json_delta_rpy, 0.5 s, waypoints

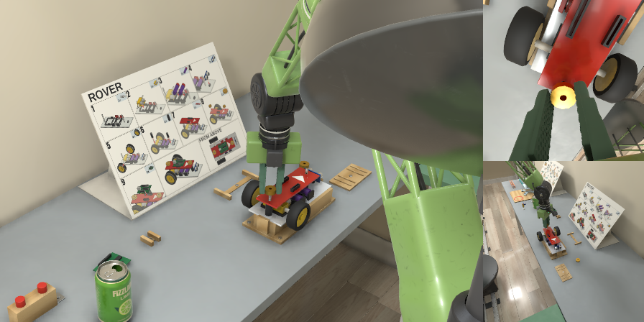R 813 -1 903, 0 -1 -100, -31 -95 0, 24. Base. Camera -384 533 1794, 79 -31 -53, -34 -94 4

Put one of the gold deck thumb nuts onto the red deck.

{"arm": {"position": {"x": -0.1, "y": -0.1, "z": -5.2}, "rotation": {"roll": 0.5, "pitch": 0.0, "yaw": 0.5}, "grip": 0.00}}
